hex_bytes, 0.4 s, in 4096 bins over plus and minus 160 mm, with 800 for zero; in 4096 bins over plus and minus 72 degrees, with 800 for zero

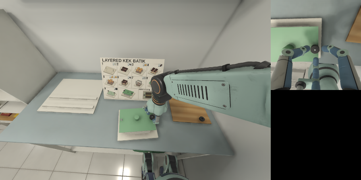R 99 473 216, 0 100 0, 89 0 -46, 38, tips 0 -27 146, 23 14 146, -23 14 146. Base. Camera 1400, 0 76 64, 100 0 0

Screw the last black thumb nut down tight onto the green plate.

A3ABD26B78098005E2B9F800800800800800800800800800800800800
